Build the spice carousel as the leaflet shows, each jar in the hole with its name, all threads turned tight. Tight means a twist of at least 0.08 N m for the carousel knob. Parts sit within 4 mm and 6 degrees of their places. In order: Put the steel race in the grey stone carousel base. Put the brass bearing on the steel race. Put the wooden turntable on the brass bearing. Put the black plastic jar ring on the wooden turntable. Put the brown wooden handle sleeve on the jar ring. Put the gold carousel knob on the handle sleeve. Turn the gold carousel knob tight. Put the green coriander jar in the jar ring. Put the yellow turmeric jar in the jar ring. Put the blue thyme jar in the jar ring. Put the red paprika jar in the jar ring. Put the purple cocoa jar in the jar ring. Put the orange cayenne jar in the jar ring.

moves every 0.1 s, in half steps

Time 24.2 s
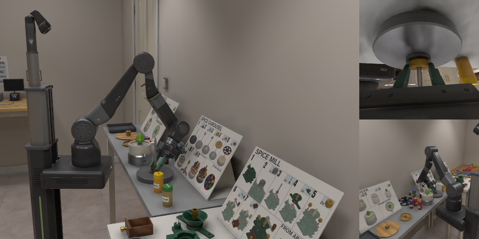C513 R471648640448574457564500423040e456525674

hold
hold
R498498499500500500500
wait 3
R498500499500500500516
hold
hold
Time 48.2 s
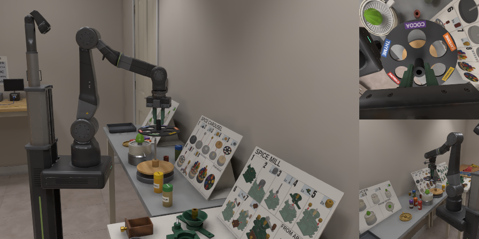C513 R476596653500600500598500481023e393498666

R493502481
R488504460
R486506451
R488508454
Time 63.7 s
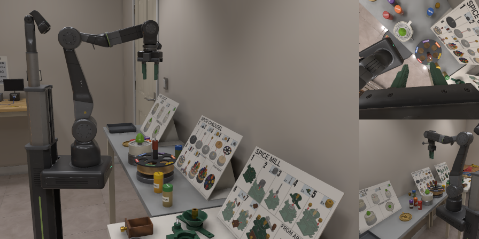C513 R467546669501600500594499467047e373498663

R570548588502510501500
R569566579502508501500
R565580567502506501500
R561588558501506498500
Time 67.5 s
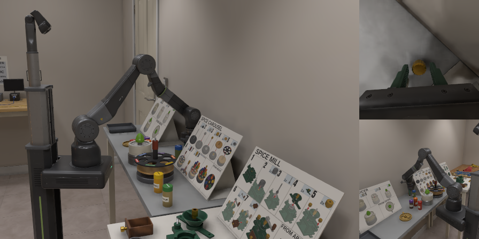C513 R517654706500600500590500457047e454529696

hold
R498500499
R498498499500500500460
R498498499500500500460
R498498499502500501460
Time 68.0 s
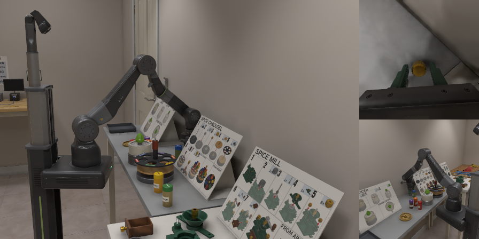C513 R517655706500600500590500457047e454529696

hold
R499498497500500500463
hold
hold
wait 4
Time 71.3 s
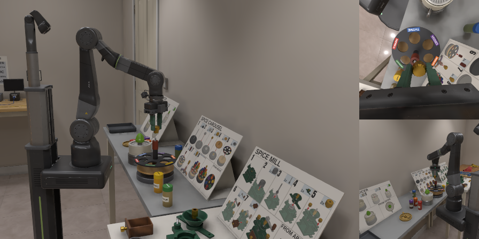C513 R474601645501600500565500576031e395498665

R498498499
R499500497
R497506489
R496510480501500503500
R495512482
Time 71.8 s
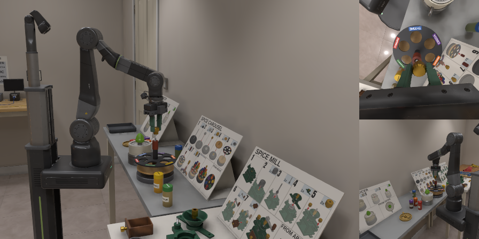C513 R473602642500600500565500576031e396498664

R497512491
R497514497
R500514500
R500512500
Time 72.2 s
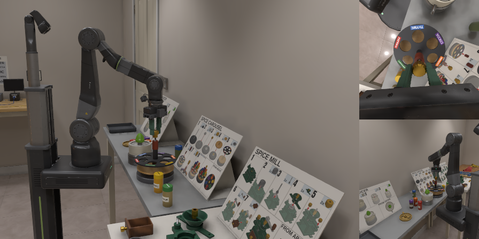C513 R473606641500600500565500576031e398499664

R500510500
hold
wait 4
R499498502
hold
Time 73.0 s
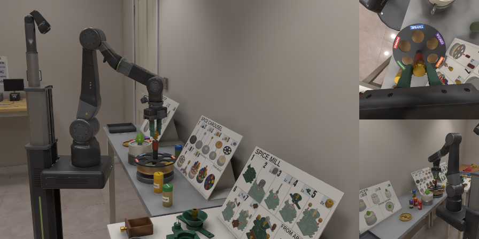C513 R473607641499600500565500576031e399499664

hold
hold
R498502499
R498506499
R500508500498500499500
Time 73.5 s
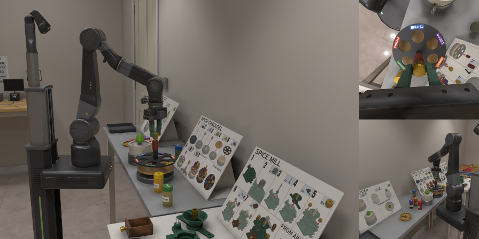C513 R473608641500600500565500576031e399499664

R499506502
hold
hold
R500502500501536498500
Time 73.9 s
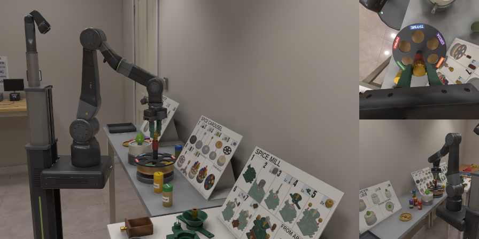C513 R473608641500600500565501576031e400499664

R500502500501574498500
R500502500500594500500
R500502500500602500500
R500502500500604500500
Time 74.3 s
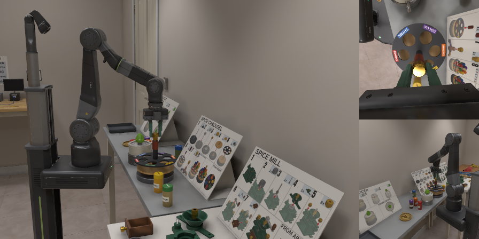C513 R473608641500600500595500530031e399499664

R500502500500606500500
R500502500500606500500
R500502500500606500500
R500502500500606500500
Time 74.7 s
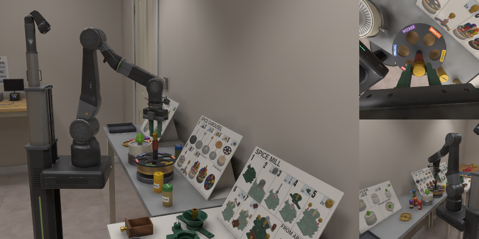C513 R473608641500600500583500443031e400499664

R500502500500606500500
R500502500500606500500
R500502500500606500500
R500502500500606500500
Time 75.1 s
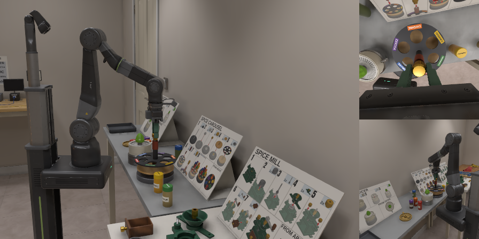C513 R473608641500600500526500403031e399499664

R500502500500606500500
R500502500500606500500
R500502500500606500500
R500502500500606500500
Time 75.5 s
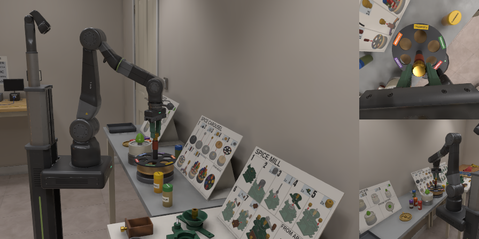C513 R473609641500600500448500414031e399499664

R500502500500606500500
R500502500500608500500
R500502500500606500500
R500502500500606500500
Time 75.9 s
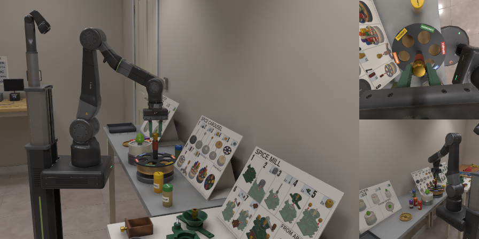C513 R473609641500600500401500488031e399499664

R500502500500606500500
R500502500500606500500
R500502500500606500500
R500502500500606500500
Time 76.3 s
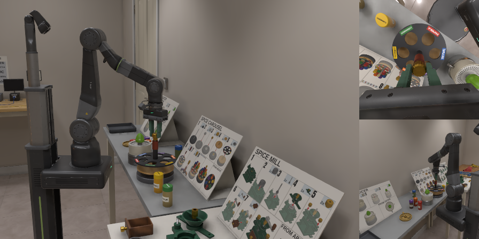C513 R473609641500600500423500564031e399499664

R500502500500602500500
R500502500500582500500
R500502500500556500510
R500502500500530500500
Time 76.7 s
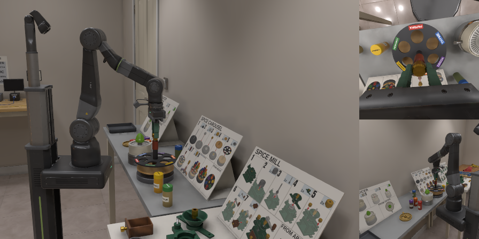C513 R473609641500600500474500596031e400499664

hold
hold
R500502500500494500500
R499500502500464500500
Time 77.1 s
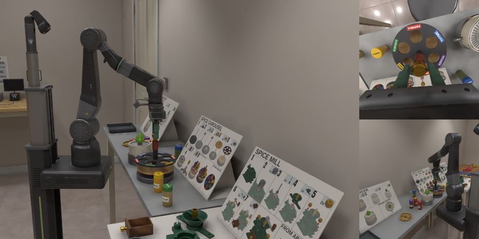C513 R473609641500600500476500597041e400499664

R497498501500430500500
R498498499500408500500
R500500500500398500500
R500500500500396500500
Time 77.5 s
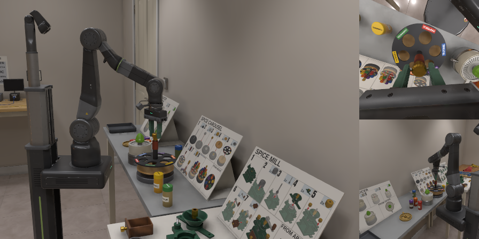C513 R473609641500600500429500570041e400499664

R500500500500394500500
R498500499500394500500
R498500499500394500500
R499498502500394500500
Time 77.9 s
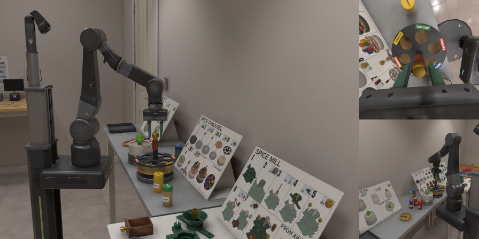C513 R473609641500600500400500496041e400499664

R499498502500394500500
R500500500500394500500
R498500499500394500500
R498500499500394500500
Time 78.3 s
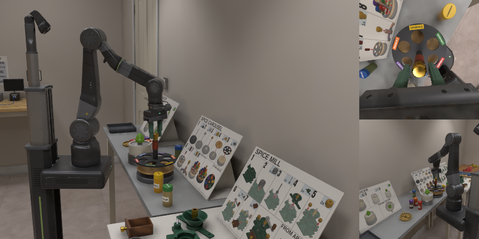C513 R473609641501600500442500418041e400499664

R497498501500394500500
R499498502499394502500
R500500500500394500500
R500500500500394500500
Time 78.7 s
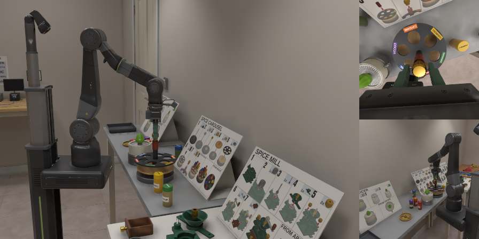C513 R473609641500600500510500401041e400499664

R498500499498394499500
R500500500500392500500
R500500500500394500500
R500500500500394500500
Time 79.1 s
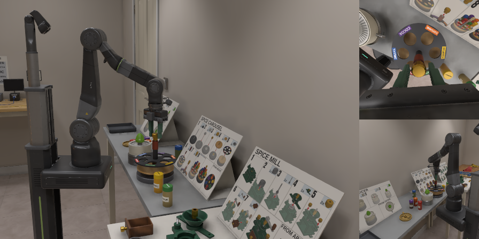C513 R473609641500600500585500448041e400499664

R497498501500398500500
R497498501500418500500
R500500500500444500500
R500500500500472500500
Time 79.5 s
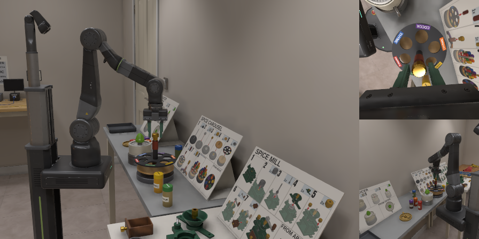C513 R473609641500600500600500504041e400499664

hold
hold
R498500499500500500460
hold
hold
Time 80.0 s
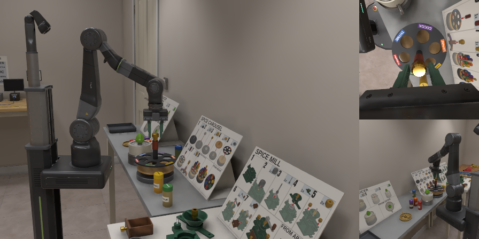C513 R473609641500600500599500512041e400499664

R499498502
hold
hold
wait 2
R499498502501536498500
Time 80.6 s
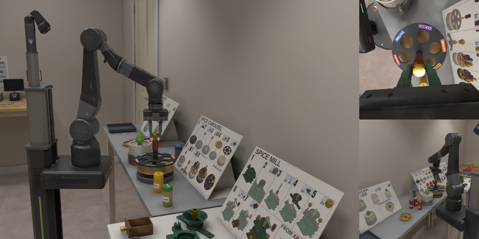C513 R473609641500600500599500512031e400499664

R499498502501574498500
R499498502500594500500
R499498502500602500500
R499498502500606500500
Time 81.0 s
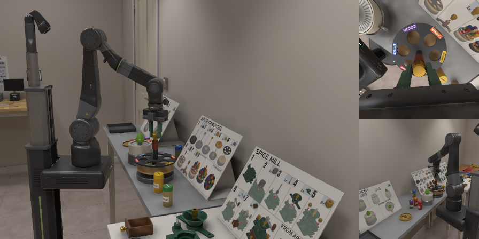C513 R473609641500600500585500447031e400499664

R500498500500606500500
R500498500498606499500
R500498500498606499500
R500500500500606500500
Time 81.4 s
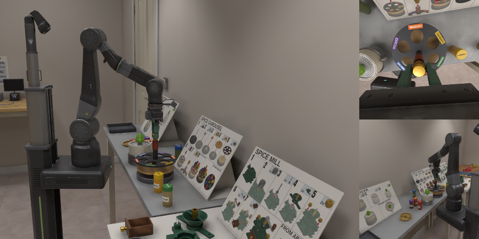C513 R473609641500600500530500404031e400499664

R500500500500606500500
R500500500500606500500
R500500500500606500500
R500500500500606500500
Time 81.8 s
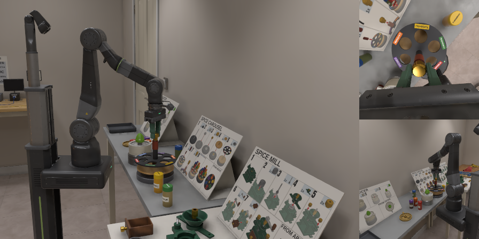C513 R473609641500600500442500419031e400499664

R500500500500606500500
R500500500500606500500
R500500500500606500500
R500500500500608500500
